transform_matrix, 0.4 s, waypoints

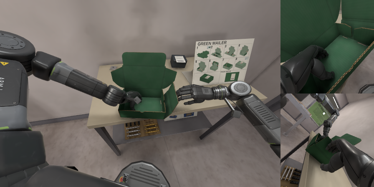R 449 -120 978, 11 59 -80, -24 80 56, 55, tips 15 11 124, 21 82 125, 4 81 125, -13 83 122, -28 85 109. L 427 120 899, 0 -20 -98, -98 17 -4, 64, tips 15 -7 124, 21 -87 126, 4 -86 125, -12 -88 121, -28 -90 109. Base. Head 13 45. Camera 89 17 1384, 66 16 -73, 23 -97 -1
right matrix: -0.964 -0.243 0.107 0.449 -0.135 0.795 0.591 -0.120 -0.229 0.556 -0.799 0.978; gripper: 0.055; thumb: 0.015 0.011 0.124; index: 0.021 0.082 0.125; middle: 0.004 0.081 0.125; ring: -0.013 0.083 0.122; little: -0.028 0.085 0.109
left matrix: -0.174 -0.985 0.002 0.427 -0.964 0.170 -0.205 0.120 0.201 -0.038 -0.979 0.899; gripper: 0.064; thumb: 0.015 -0.007 0.124; index: 0.021 -0.087 0.126; middle: 0.004 -0.086 0.125; ring: -0.012 -0.088 0.121; little: -0.028 -0.090 0.109
base: 0.000 0.000 0.000
head: 0.228 0.782

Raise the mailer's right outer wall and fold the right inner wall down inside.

right matrix: -0.986 -0.163 -0.038 0.446 -0.159 0.845 0.511 -0.070 -0.052 0.510 -0.859 0.994; gripper: 0.056; middle: 0.003 0.083 0.125
left matrix: -0.175 -0.985 0.007 0.425 -0.963 0.170 -0.208 0.120 0.203 -0.043 -0.978 0.889; gripper: 0.063; thumb: 0.015 -0.008 0.124
